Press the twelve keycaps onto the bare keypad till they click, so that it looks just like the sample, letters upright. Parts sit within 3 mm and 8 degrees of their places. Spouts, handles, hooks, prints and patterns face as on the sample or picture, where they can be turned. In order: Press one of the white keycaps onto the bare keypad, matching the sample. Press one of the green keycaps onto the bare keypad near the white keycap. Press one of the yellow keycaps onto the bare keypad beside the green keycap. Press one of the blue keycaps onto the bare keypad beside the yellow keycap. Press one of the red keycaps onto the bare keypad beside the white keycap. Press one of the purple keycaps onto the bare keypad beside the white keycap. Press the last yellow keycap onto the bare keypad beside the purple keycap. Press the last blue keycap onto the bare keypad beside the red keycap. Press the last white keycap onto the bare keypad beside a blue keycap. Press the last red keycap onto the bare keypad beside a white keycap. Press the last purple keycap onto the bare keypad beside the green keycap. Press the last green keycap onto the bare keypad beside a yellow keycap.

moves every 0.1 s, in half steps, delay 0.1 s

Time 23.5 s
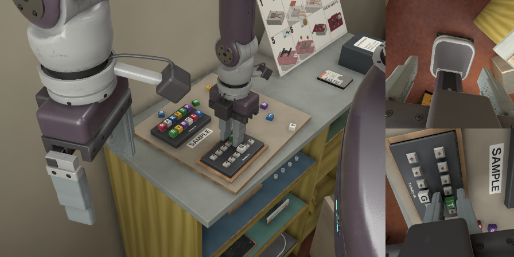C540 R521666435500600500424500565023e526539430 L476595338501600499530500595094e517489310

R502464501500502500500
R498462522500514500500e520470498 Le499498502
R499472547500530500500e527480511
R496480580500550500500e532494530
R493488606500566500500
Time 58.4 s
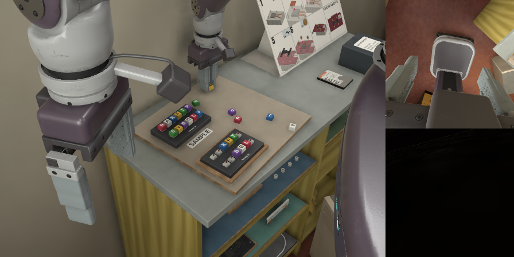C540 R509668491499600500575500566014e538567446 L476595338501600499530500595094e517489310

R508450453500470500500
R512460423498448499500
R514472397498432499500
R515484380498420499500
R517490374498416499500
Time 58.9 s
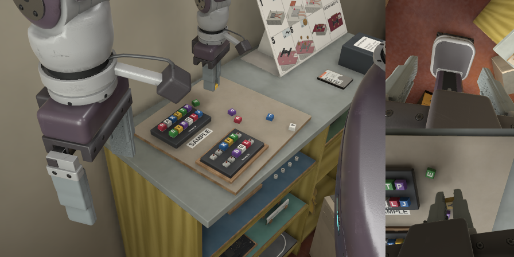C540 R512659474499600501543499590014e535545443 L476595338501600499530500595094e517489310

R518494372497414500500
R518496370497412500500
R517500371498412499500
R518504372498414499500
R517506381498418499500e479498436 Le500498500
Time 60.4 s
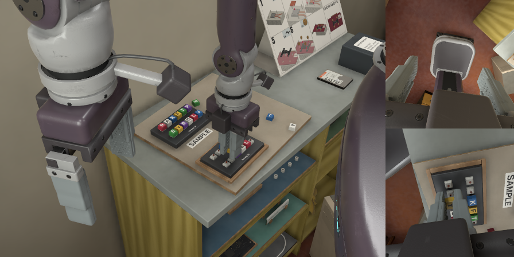C540 R519661419500600500424500565014e526534415 L476595338501600499530500595094e516489310

R498520499
R501518498
R501514498
R501510498
R501506498
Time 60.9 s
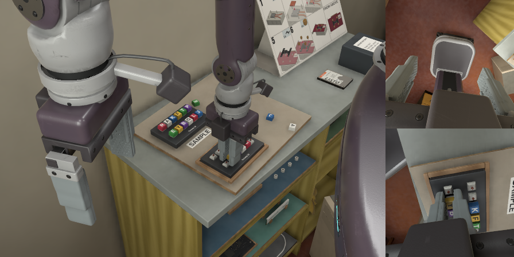C540 R519666419500600500424500565014e525539415 L476595338501600499530500595094e516488310

hold
hold
R503508500
R503514500e491516508 Le500502500
R503520500e487520510
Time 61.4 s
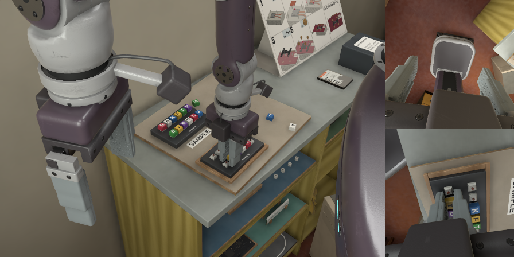C540 R519666419500600500424500565014e525539415 L476595338501600500530500595094e516489311

R503526500e488524509
R503526500
hold
hold
R503512500
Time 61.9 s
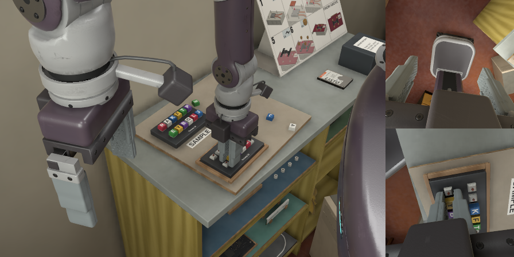C540 R519666419500600501424500565014e523540416 L476595337501600500530500595094e516489311

R503502500497500500510
R503500500497500500509
R501500498500500500500
R502496497
hold
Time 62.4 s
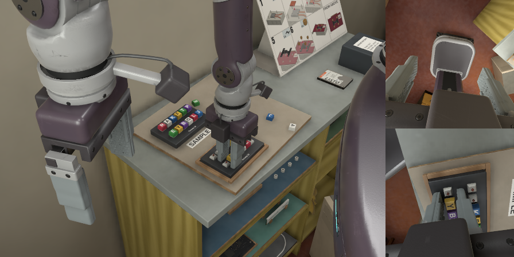C540 R519667419500600500424500565023e523540417 L476595338501600499530500595094e516489310

hold
hold
hold
hold
R501480498500500500504
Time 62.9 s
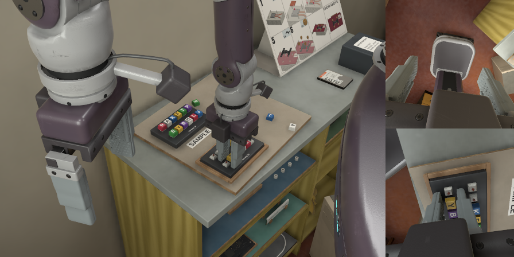C540 R519667419500600500424500565023e523540416 L476595338501600499530500595094e516489310

R503464502500502500500
R511462519500518500500
R526470538500538500500e544476519 Le500500503
R544478564500562500500
R556486587500584500500
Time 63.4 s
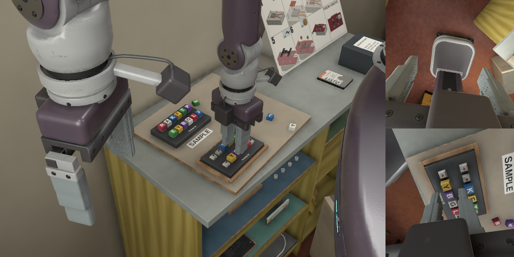C540 R522659425500600500437500578027e528533418 L476595338501600499530500595094e516489310

R567492603500598500500e560496585 Le499502502
R570498608500602500500e563502585
R570504603501600498500e563510575
R564508593501592498500e560516560
R551512571501572498500e548522540 Le500500500
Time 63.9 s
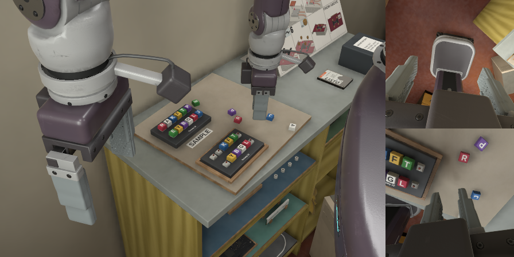C540 R539659451500600499518501598027e545533436 L476595338501600499530500595094e516489310

R536514551503550500500e532524527
R519508528503526500500e513514515
Re504504505
hold
hold
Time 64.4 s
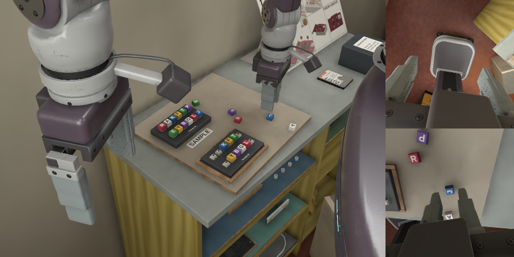C540 R545661460499600500547500588027e553537443 L476595338501600499530500595094e516489310

R502512497
R501528496500502500500
R500538497
R500536497
R501526498
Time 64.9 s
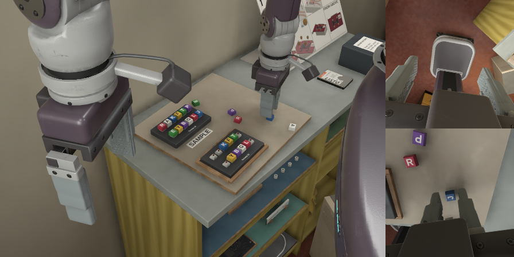C540 R545667460500600500547501588027e552541443 L476595338501600499530500595094e516489310

R501516498
R501506498
hold
hold
R501498498501500498473
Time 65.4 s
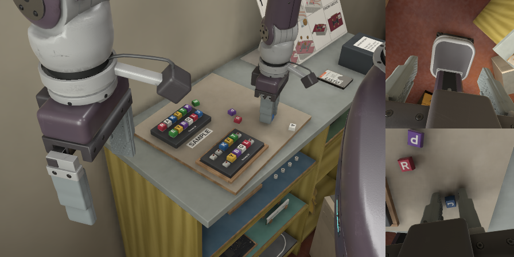C540 R545671460500600500547500588027e552545444 L476595338501600499530500595094e516489310

hold
hold
hold
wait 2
R501478498
R500460497500502500500
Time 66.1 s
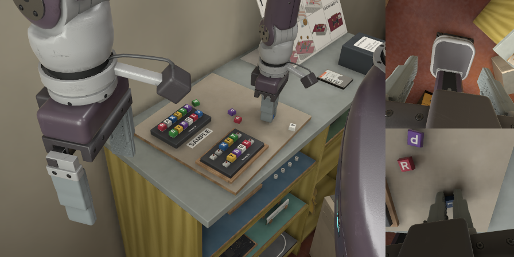C540 R545671460500600500547500588014e552545444 L476595338501600499530500595094e516489310

R496450489500518500500
R492452478500538500500
R484466465500566500500
R479482456499586502500
R477492449499600502500
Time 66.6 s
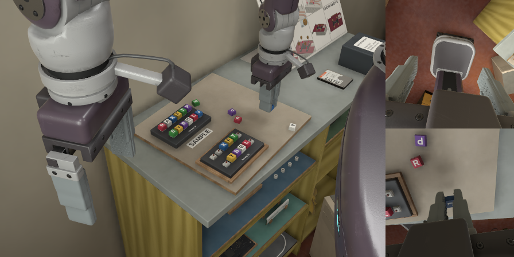C540 R543660456500600501569499573014e550535440 L476595338501600499530500595094e516489310

R475494448500606500500e470490477
R475498448500604500500e470494474
R475500450500600500500e468500475
R477500454500596500500e465500483 Le496500502
R478502457500592500500
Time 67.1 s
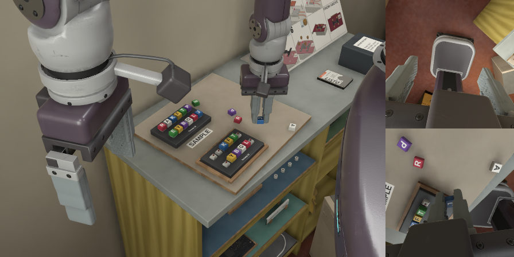C540 R537660443500600500600500491014e542533435 L476595338501600499530500595094e516488311

R481504462500578500500
R487504472500558500500
R494502482500532500500
R498500493500512500500
hold
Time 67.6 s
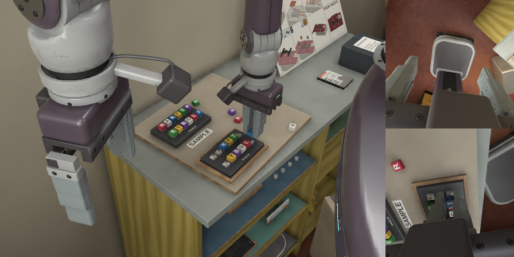C540 R532661435500600500577500436014e537534429 L476595338501600499530500595094e516488311

hold
R501508498
R501516498
R501520498
R501516498502500501500
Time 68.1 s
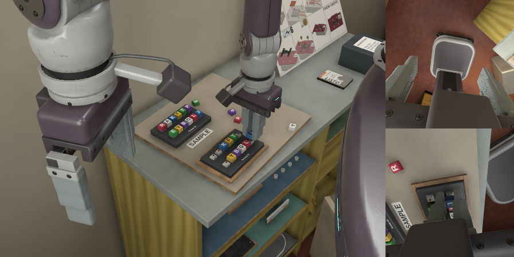C540 R532663435501600500576499435014e537537429 L476595338501600499530500595094e516488311

R501514498
R501510498
R501506498
hold
hold
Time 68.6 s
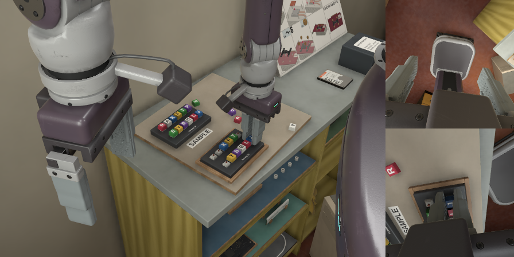C540 R532666435500600500576500435014e538539428 L476595338501600500530500595094e516488311

R501512498
R501516498
R501520498
R501524498
hold
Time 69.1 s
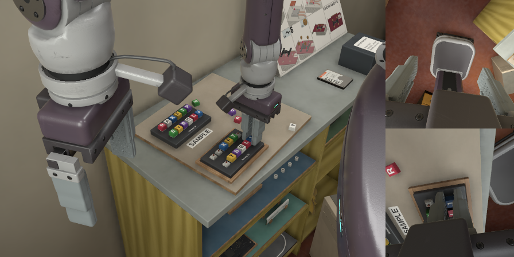C540 R532666435500600500576501435014e538540428 L476595338501600500530500595094e516488311

hold
hold
hold
R501512498
R502502497500500500510
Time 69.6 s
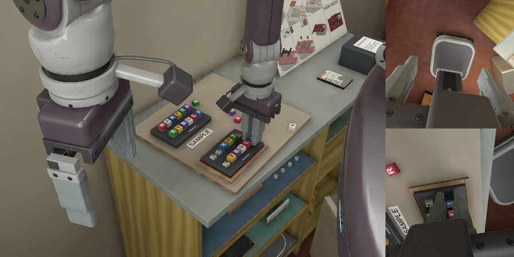C540 R532666435500600500576500435014e538540428 L476595337501600500530500595094e516488311

R502500497500500500509
R501498498
hold
hold
hold
